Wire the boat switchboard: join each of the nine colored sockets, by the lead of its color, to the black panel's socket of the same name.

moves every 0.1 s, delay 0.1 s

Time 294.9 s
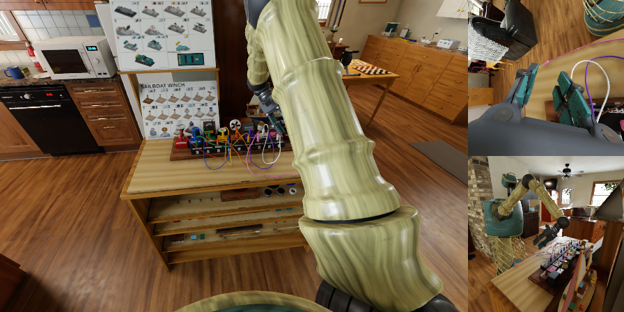C540 R556610429555567450432571520039e518500361 E471539

R516508485491485504500
R515509486491484503500
R515509487491484503503
R514509487491484504505
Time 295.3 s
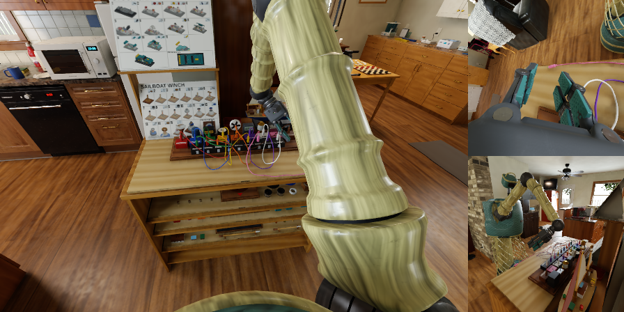C540 R562613423562563454427569497045e520498359 E471539

R514509487491484504500e512492497
R515509487491484504500
R514509488491484504500
R513509488491484504500
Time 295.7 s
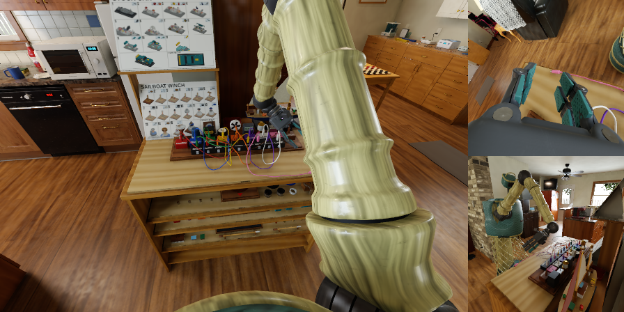C540 R569618417569561462428561467047e526494358 E471539

R512508489491484503500
R513508489491485503500
R512509489491485504500
R512509490491484504500e514494496
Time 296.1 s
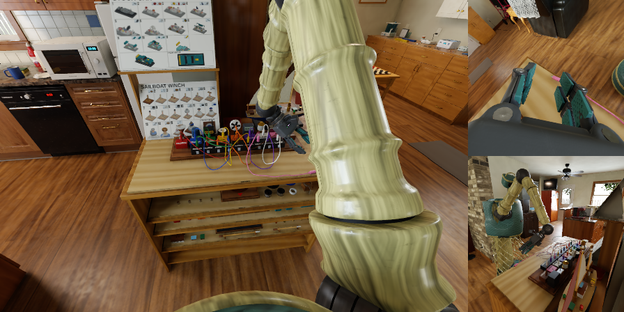C540 R575622413573560469434552445047e528493357 E471539

R511508491491484504500
R510507491491484504500
R509507492491484504500
R508508492491484504500
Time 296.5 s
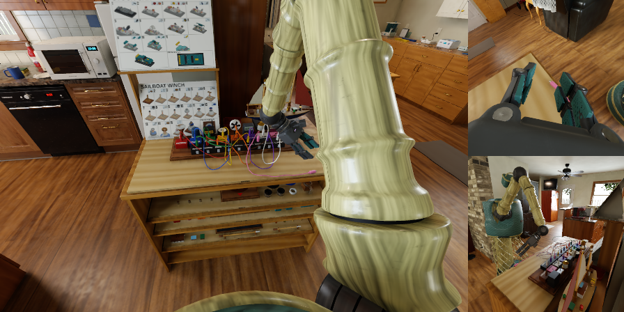C540 R580626409576561480449537422047e535490355 E471539

R508507493491484504500
R507507495491485504500
R506506495492485503500e514496497
R505506496493486503500e513496497
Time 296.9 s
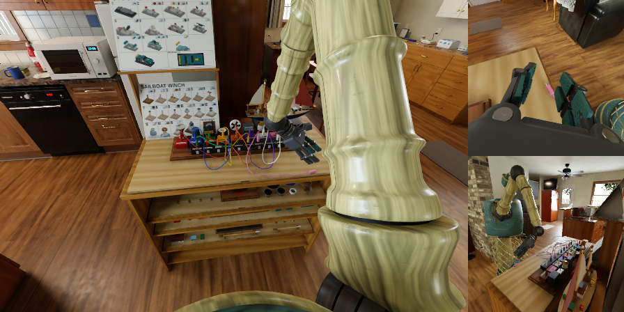C540 R583629407576563488465525410047e538488354 E471539

R505505497494490503500
R503504497495493502500
R501503498498496501500
hold
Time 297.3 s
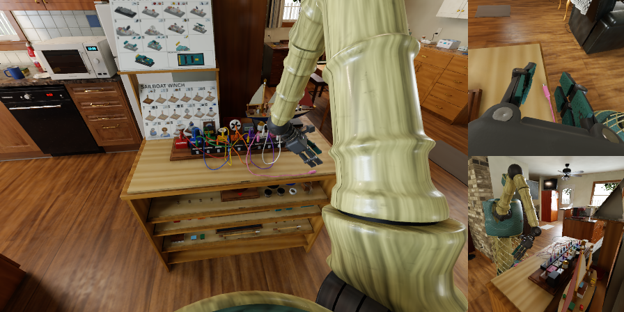C540 R585631406575565493478516404047e542487353 E471539

R500499500
hold
hold
hold
hold
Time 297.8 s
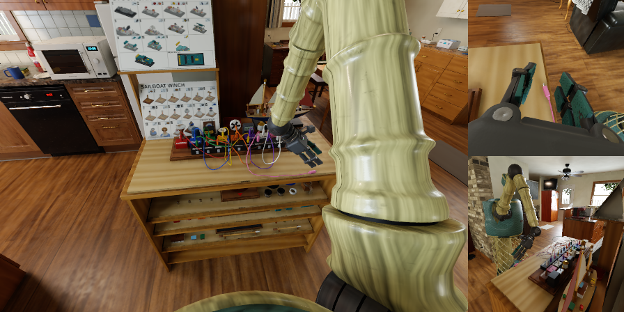C540 R585631406575565494478516404047e543487353 E471539

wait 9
R499501499499497498485
R499503498498495496470
R498506498498492494500
R498508498497490492500
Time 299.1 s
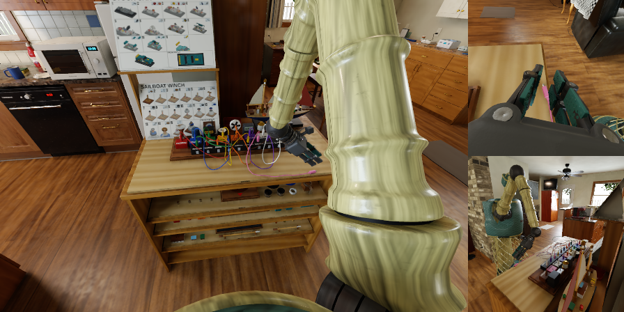C540 R585632406578562496483515403016e539488353 E471539

R497509497496488490500
R496510497496487490500e463516508
R496510497496486490500e463518507
R497509497496486490500e462520507
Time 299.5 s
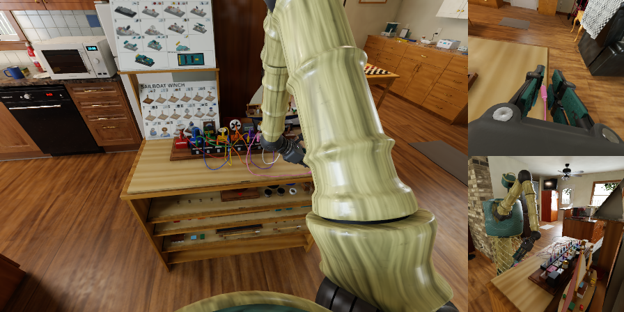C540 R583636405586551508503510401017e525494357 E471539

R498509497496486490500e461521506
R497509498497488491500e466522506
R498510498498490492500e475521507
R499510499498493494500e482518507
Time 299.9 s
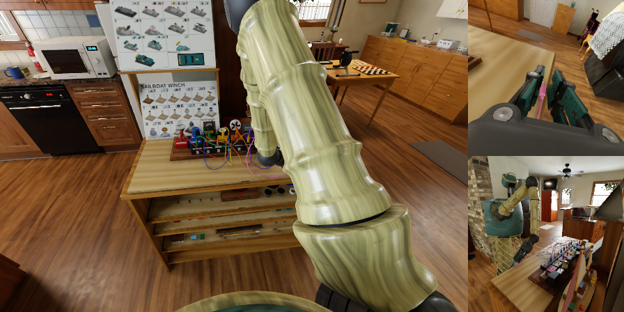C540 R582640404589539523523503403017e509503360 E471539

R501512499499496497500
R501511500
R501507500
hold
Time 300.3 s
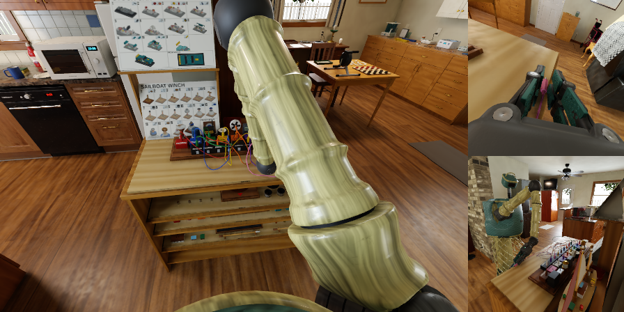C540 R583645404590535527528501404017e503510363 E471539

hold
R500501499499500500483
hold
hold
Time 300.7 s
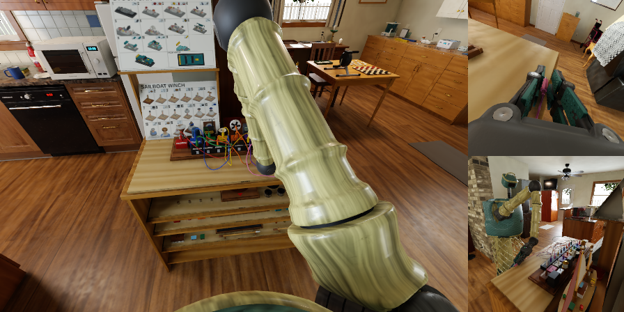C540 R583645404590535527528500404011e503511363 E471539

hold
hold
hold
R500494501500501502500
R499487502501502505500
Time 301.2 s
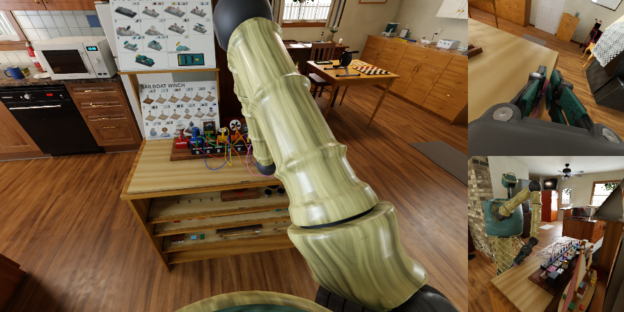C540 R583645404590536527528500404011e503511363 E471539

R498484505502504510500
R496484508502505513500
R495484513502506516500e547463484
R493482517502507518500e555464482
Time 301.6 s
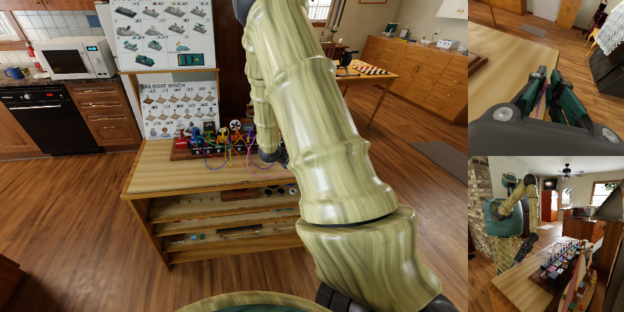C540 R582639406585548522522507403011e512499358 E471539

R492480520502508518500e558467481
R491478521502507518500e558473482
R490477525502507518500e559478483
R490476527503507517500e560485484
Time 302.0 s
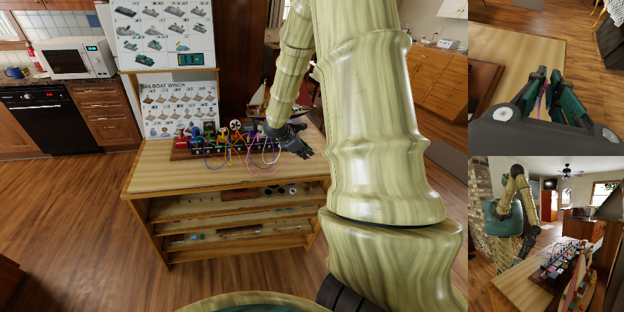C540 R578630415571569515508514401011e536485350 E471539

R489476529503507517500
R489476530503507518500
R487475532502507518500
R488476532502507517500
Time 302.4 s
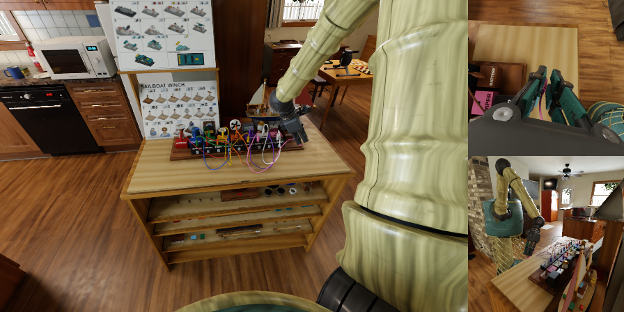C540 R572618430549586511491518402011e566481343 E471539

R488478532503507517500e548511498
R488479532503508518500
R487481531503508518500
R487483531503507518500
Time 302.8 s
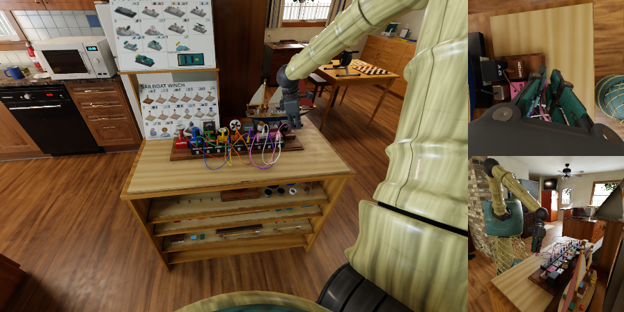C540 R567609444527596510475517405011e585487343 E471539

R487486529503507518500
R489489527503507517500
R490492526503507517500
R490496524503507518500
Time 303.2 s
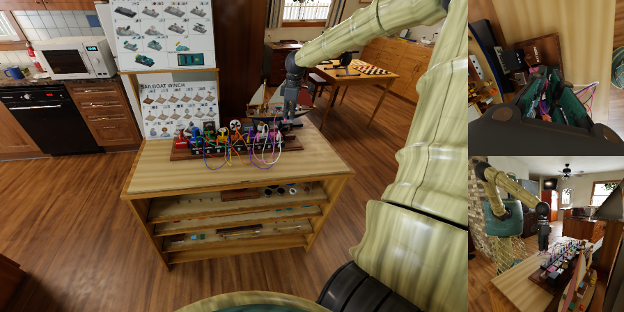C540 R562604456502599512461512409011e597496346 E471539

R491501520503507518500e532529505
R493505517503507518500e531530504
R494512513502507517500e529530504
R494518510502507515500e526529504
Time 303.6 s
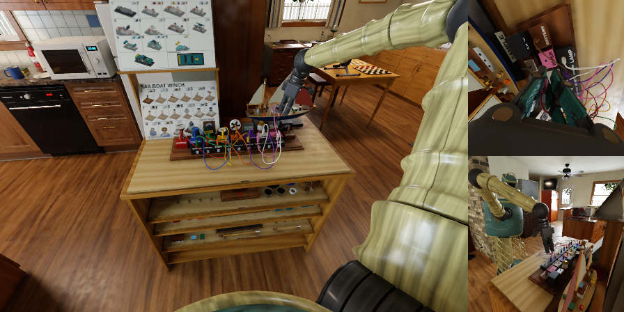C540 R559606464478596516450503413011e609508348 E471539

R496523506502505510500e518523504
R498523502e510517505
R498515499e504508503
Re501502501
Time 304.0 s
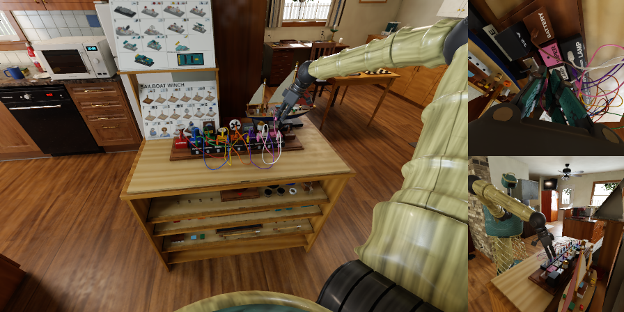C540 R558615465470594519446500416011e614516349 E471539

R498499498500500500500
hold
hold
R499499499
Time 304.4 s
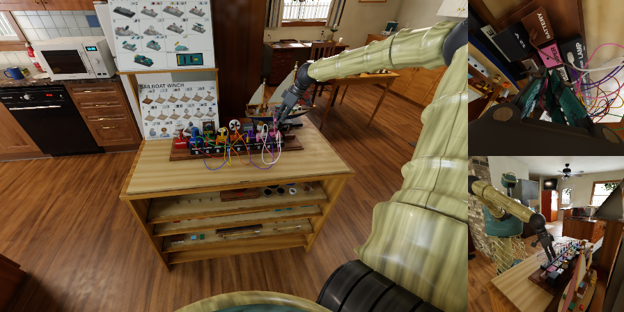C540 R557615465470594519446500416011e614516349 E471539

hold
hold
hold
hold
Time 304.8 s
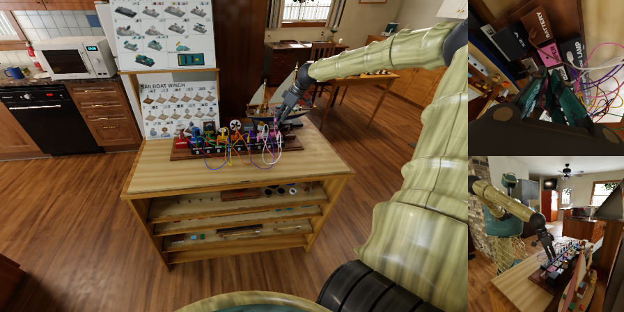C540 R558615466470594519446500416011e615516350 E471539

hold
hold
hold
hold
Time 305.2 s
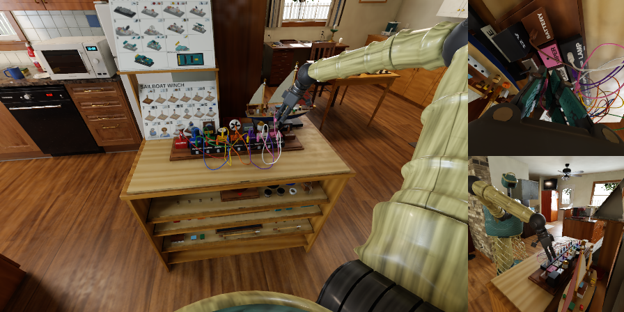C540 R558615465470594519446500416011e614516350 E471539

hold
hold
hold
hold
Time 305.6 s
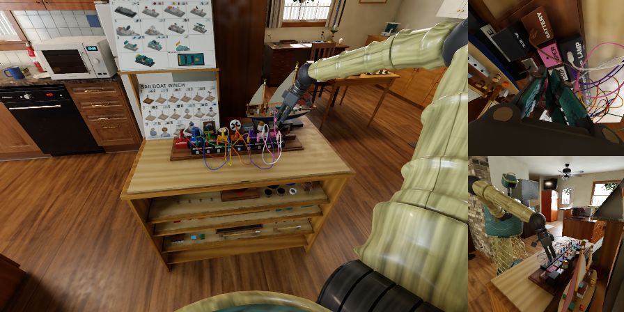C540 R558615466470594519446500416011e615516350 E471539

hold
hold
hold
hold
R499499499
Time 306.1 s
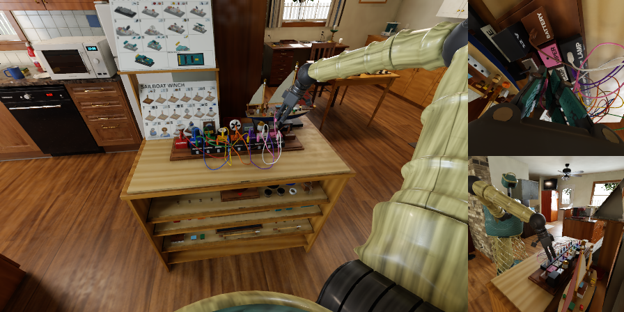C540 R558615466470594519446500416011e615516350 E471539

R499498499
hold
hold
hold
hold
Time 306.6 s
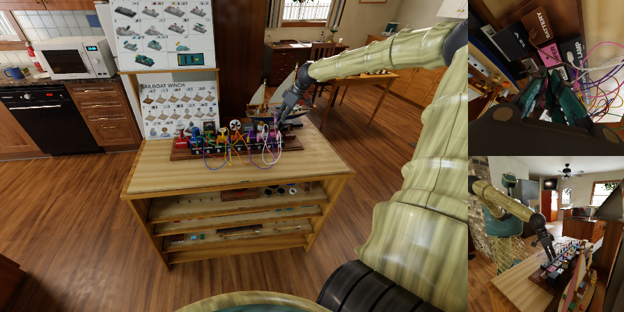C540 R558615465470594519446500416011e615516350 E471539

R501507499
R503515498501500500500
R505522497
R506525497501500499500
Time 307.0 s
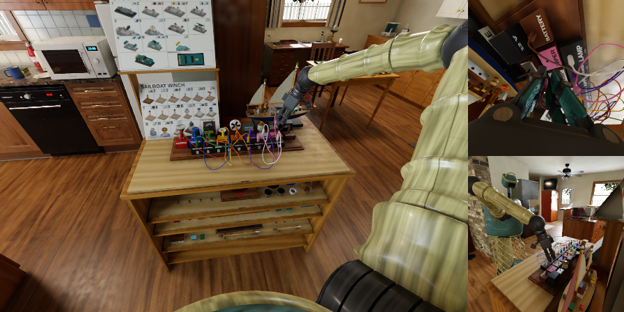C540 R559620465470593519446500416011e616518350 E471539

R503523498
R500518499
R499512499
R499509498
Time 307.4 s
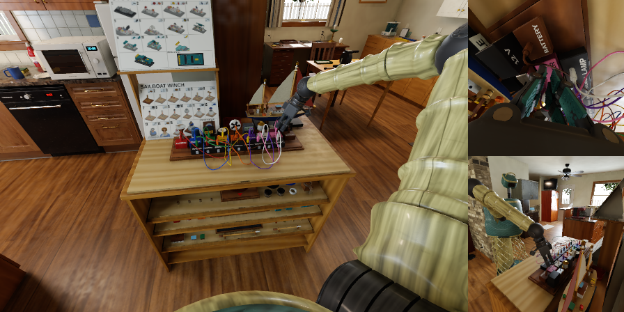C540 R560629464471594520446501416011e615521352 E471539

R499507499
R499507499
R500505500
hold
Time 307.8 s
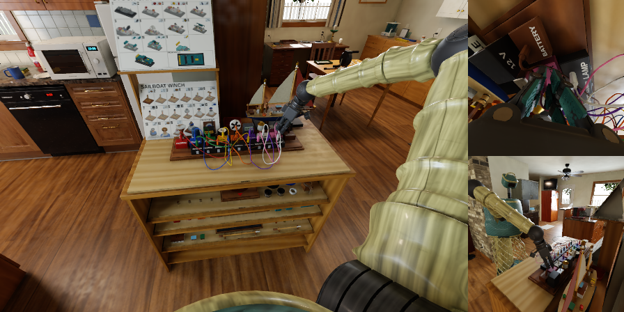C540 R560632465471593520446501416011e616522353 E471539

hold
R500504499
R500506499
R500507499498500498500
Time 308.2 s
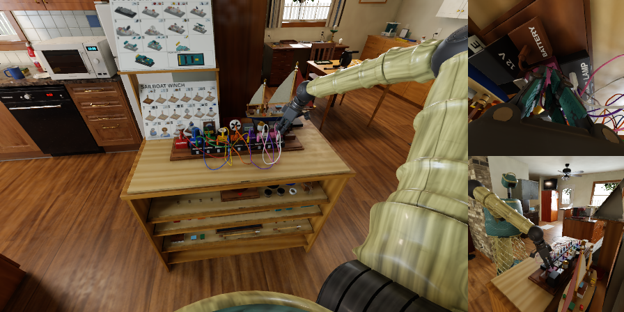C540 R560632465470593521446502416011e616522353 E471539

R499506500497500496500
R499506500495500493500
R500506499495500492500
hold
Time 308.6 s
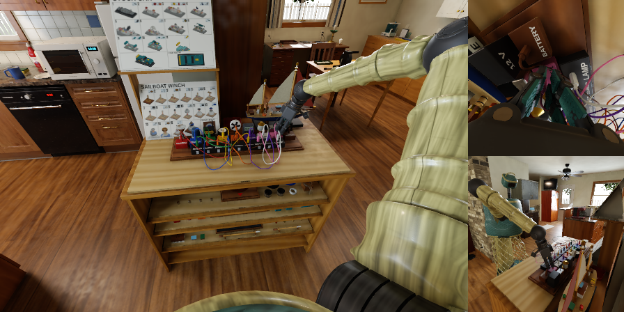C540 R560632465477596516446502416011e609519356 E471539

hold
R502507498498500499500
hold
hold
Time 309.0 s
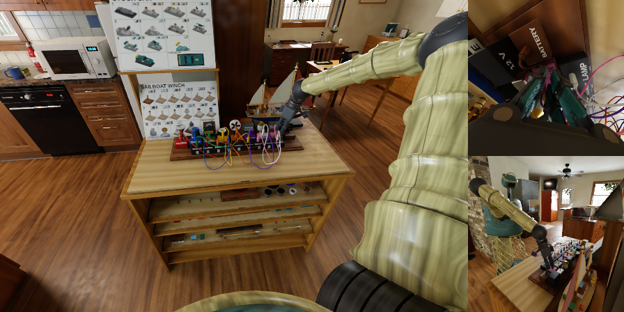C540 R560632465478596516446501416011e609519356 E471539

R499505499500500500500
R499503499501500502500
R499503499501500503500
R498504499501500503500
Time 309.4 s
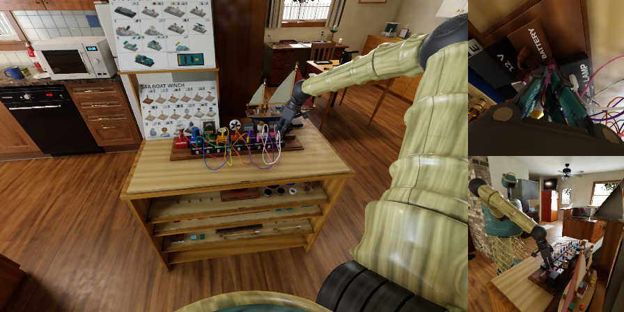C540 R560633465476595517446501416011e610520356 E471539

R498505500500500501500
R498505499499500499500
hold
hold
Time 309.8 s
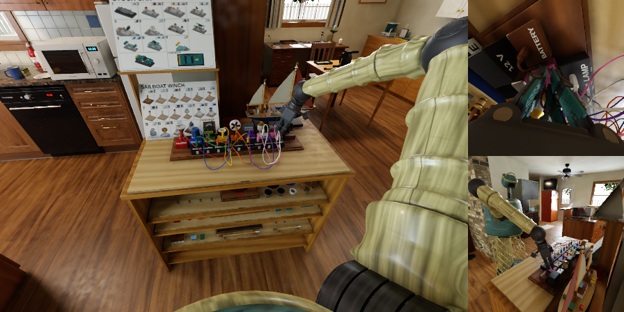C540 R560633465475595518446502416011e611520356 E471539

R499502499
R499498499
hold
R498498499
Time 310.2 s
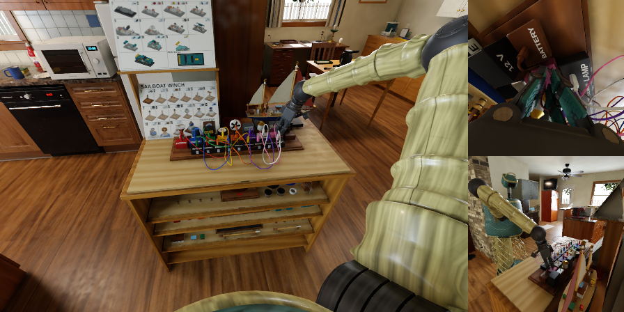C540 R560633464476596517446501416011e610520355 E471539

hold
hold
R498498499500500500510
R499499499500500500508
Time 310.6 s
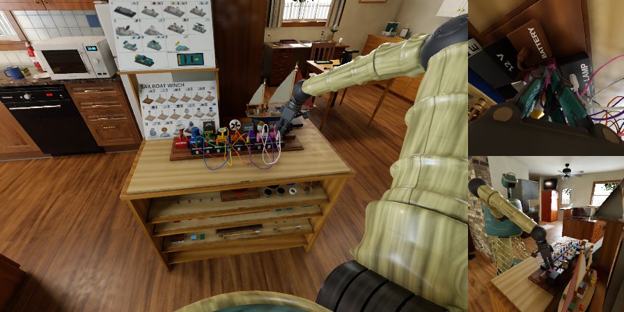C540 R559633464476596517446501416013e609519355 E471539

R499500499
R500499499
R502490498
R505480496
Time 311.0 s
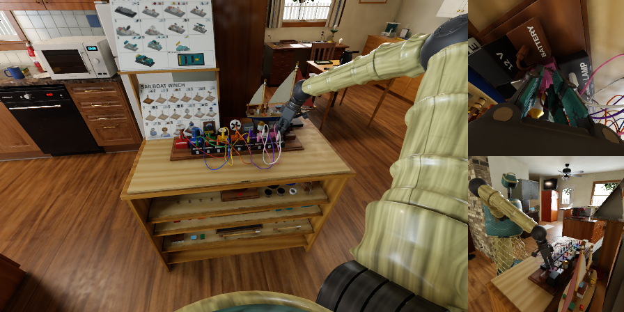C540 R560632465476596517446501416019e610519356 E471539

R508466493
R509458491500501500500e511483480
R504460488501508500500e506477479
R498469486501515501500e496470479
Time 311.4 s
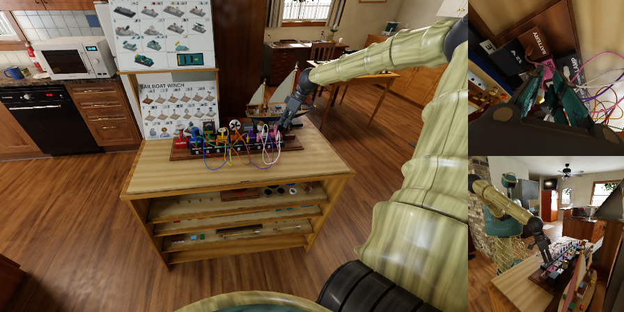C540 R563617461476595519442502419019e613511346 E471539

R490476483501518501500e486465481
R485481481501519501515
R481483478502519501500
R479485476502519501526
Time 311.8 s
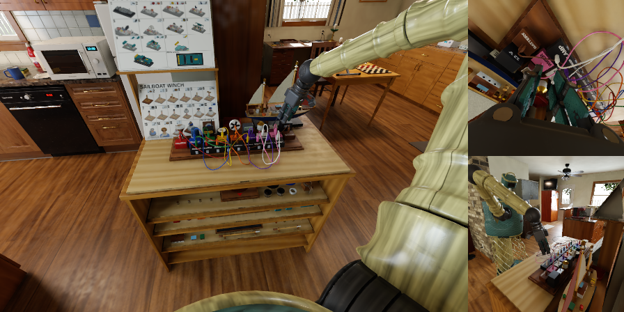C540 R557608453481594528421502438034e604494338 E471539

R478487475501519501500
R477488475501518501520
R478490476501518501500
R479492477501519501509
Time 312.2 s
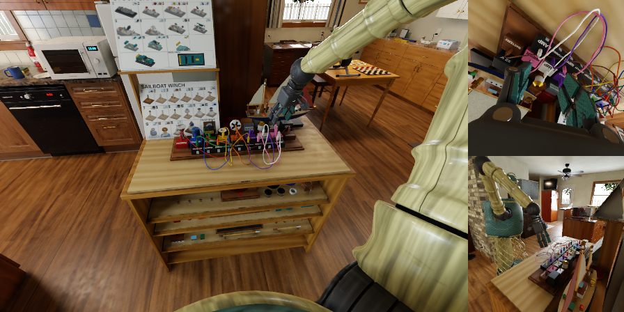C540 R549603443488593535407502463066e586478331 E471539

R478492478501519501500
R479490479501518501500
R483490483501517501500
R488492487501516501500
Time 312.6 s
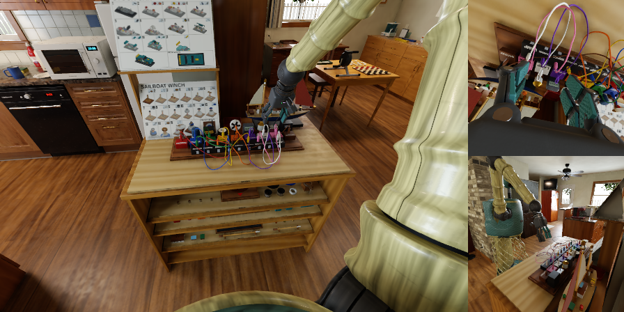C540 R541599434496592539401501490070e562466324 E471539

R492493492501513500500
R495492496501509500500
R497495498500505500500
R500498499
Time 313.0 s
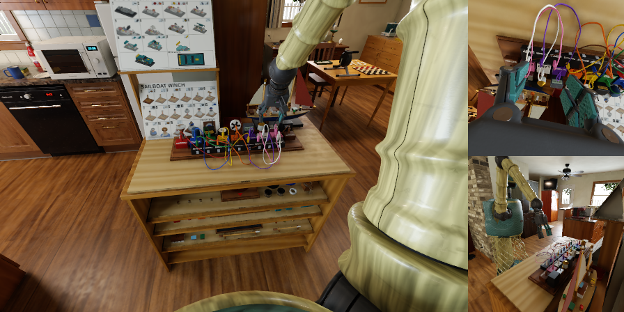C540 R538596432502591541400500504070e551463320 E471539

R501500500500500500500
hold
hold
hold
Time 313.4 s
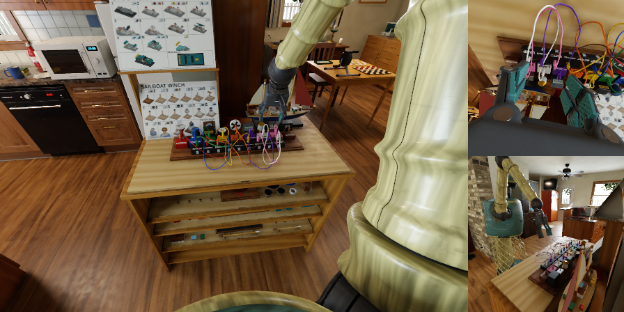C540 R538596432502591541400500505070e550463320 E471539

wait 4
R500500500
R500501500
hold
hold
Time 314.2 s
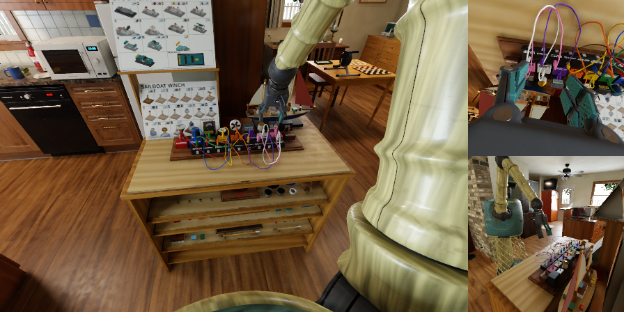C540 R538596432502591541400500505070e550463320 E471539

hold
hold
hold
hold
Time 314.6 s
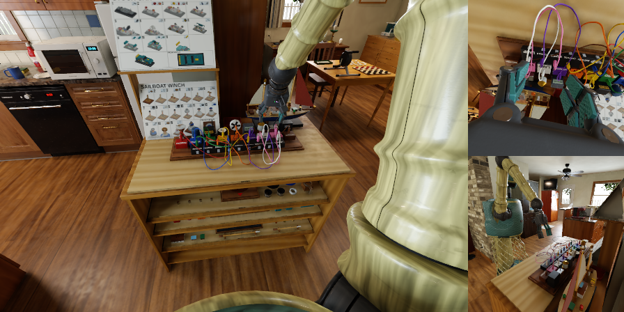C540 R538596432502591541400500505070e550463320 E471539

hold
hold
hold
hold
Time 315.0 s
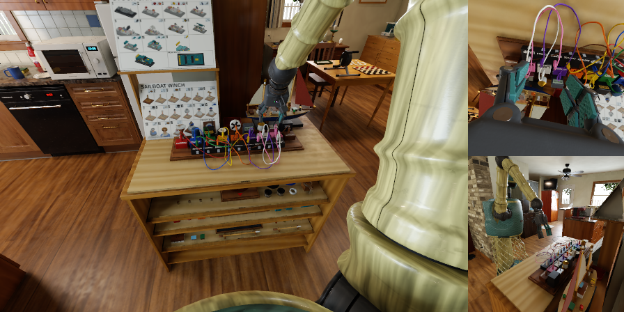C540 R538596432502591541400500505070e550463320 E471539

done
